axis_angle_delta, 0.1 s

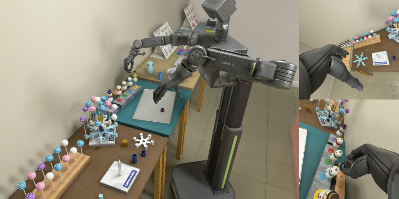R 487 -524 211, 0 1 -100, 88 48 0, 13, tips 12 27 104, 20 52 105, 5 53 105, -9 35 47, -18 35 43. L 427 375 532, 0 0 -100, -100 0 0, 81, tips 13 10 103, 18 -89 104, 3 -90 105, -11 -90 102, -24 -88 86. Base. Camera 647 1152 1058, -16 -82 -56, -98 18 0

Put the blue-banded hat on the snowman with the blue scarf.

right position: -0.1 0.2 -0.8; gripper: 0.0; thumb: 0.1 0.9 -0.2; index: -0.1 -0.4 -0.1; middle: 0.0 -0.5 -0.2; ring: 0.0 0.0 0.0; little: 0.0 0.0 0.0
left position: 0.0 0.0 0.0
base: 0.0 0.0 0.0
